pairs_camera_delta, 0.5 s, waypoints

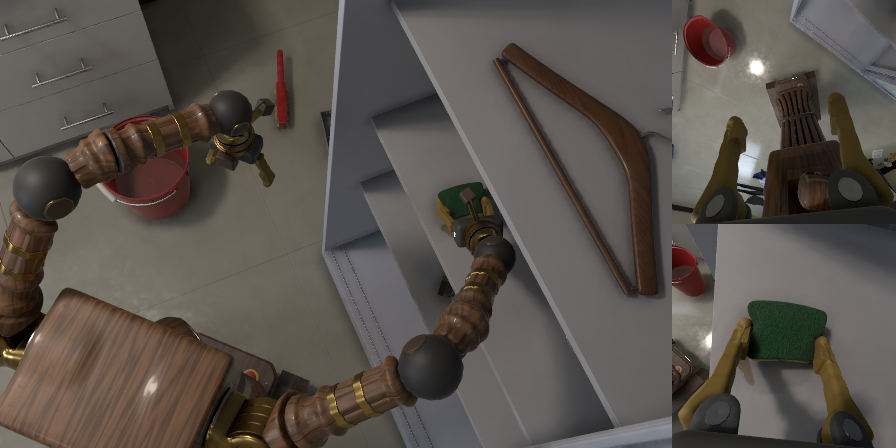R 256 -31 1478, -10 -42 90, 99 -13 5, 74. L -178 -106 1377, -4 34 94, 93 36 -9, 100. Camera 2291, 4 -34 -94

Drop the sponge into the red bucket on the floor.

R: position x=-4 y=+50 z=-16 rotation rx=+0.0 ry=-0.3 rz=-0.1 grip=-1 | L: position x=+0 y=+0 z=+0
